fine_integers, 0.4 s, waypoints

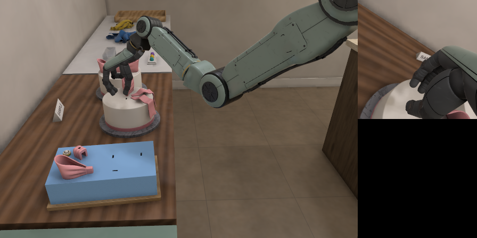R 790 -82 1035, 2 -3 -100, 91 42 0, 25, tips 19 34 149, 31 78 150, 8 78 150, -13 48 79. Base. Camera 14 631 1523, 50 -70 -51, -82 -58 -1
78987,-8155,103480,16822,26201,-203,2519,1940,3378,14883,3106,7812,14979,785,7801,15013,-1321,4812,7938,0,0,0

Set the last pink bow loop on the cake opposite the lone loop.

72590,3135,103650,22334,21846,-261,2472,1943,3416,14883,3109,7743,14976,783,7809,15011,-1322,4845,7984,0,0,-1
